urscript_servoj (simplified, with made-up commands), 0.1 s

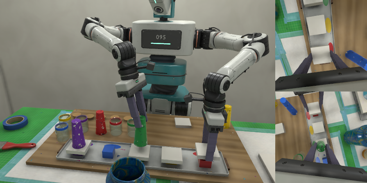R joints 104 10 -112 63 -60 66 -29, 578 -2 177, 6 25 -97, 97 -26 -1, 37. L joints 95 33 -112 72 -80 74 -47, 561 242 83, 0 1 -100, -99 -11 0, 75. Torso joints 346. Base. Camera 1232 147 562, -90 -22 -37, -24 97 0
right: servoj([1.8111, 0.1680, -1.9619, 1.0916, -1.0551, 1.1564, -0.5125])
right: rq_move(181)
left: servoj([1.6536, 0.5838, -1.9482, 1.2615, -1.4015, 1.2828, -0.8247])
left: rq_move(105)
set_torso([0.346])
set_base([0.000, 0.000, 0.0000])

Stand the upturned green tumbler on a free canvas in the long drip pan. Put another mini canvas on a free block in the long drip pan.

right: servoj([1.7874, 0.1540, -1.9650, 1.0504, -1.0651, 1.1484, -0.5345])
right: rq_move(191)
left: servoj([1.6355, 0.5751, -1.9484, 1.2541, -1.4092, 1.2640, -0.8207])
left: rq_move(115)
set_base([0.000, 0.000, -0.0001])
